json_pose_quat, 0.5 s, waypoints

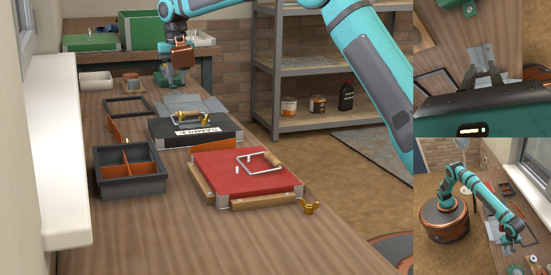R 179 -925 53, 0 0 -100, -92 39 0, 29. Camera 990 430 421, -53 -78 -34, -82 57 -1
{"arm": {"position": [0.179, -0.925, 0.053], "rotation": [0.002, 0.551, -0.835, 0.000], "gripper": 0.029}}

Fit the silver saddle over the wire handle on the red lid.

{"arm": {"position": [0.179, -0.922, 0.017]}}
